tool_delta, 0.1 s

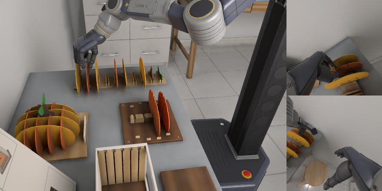R -59 287 1035, 0 100 0, -100 0 -8, 96, tips 15 -12 123, 21 106 124, 4 106 125, -13 107 122, -28 104 102. L -191 452 782, -5 100 -1, 96 5 28, 1, tips 15 -35 124, 16 -59 126, 6 -44 74, -10 -40 66, -22 -39 60. Base. Camera 539, 2 60 80, 100 -3 0

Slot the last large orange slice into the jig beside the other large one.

R500500500t500500500 L500500502500500500501t500500500i500500500m500500500r500500500l500500500 B500500500
